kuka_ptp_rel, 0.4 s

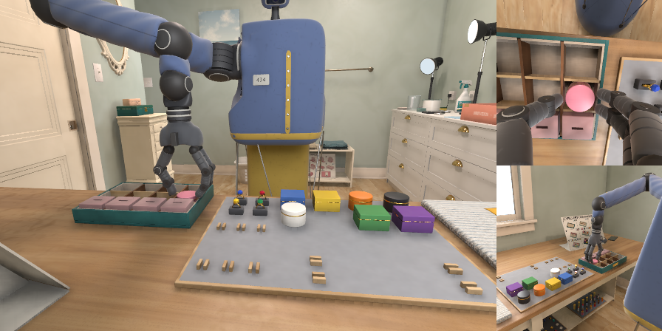R joints 110 44 -118 127 -70 3 80, 605 -209 822, 1 2 -100, -1 100 2, 57, tips 0 -40 176, 15 40 178, -15 40 178. Torso joints 587. Base. Camera 1246 64 1059, -95 -16 -26, -15 99 -2

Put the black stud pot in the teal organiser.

PTP_REL {A1 1.33, A2 -4.77, A3 2.60, A4 0.39, A5 -0.39, A6 2.76, A7 7.20}
GRIP(59.0)
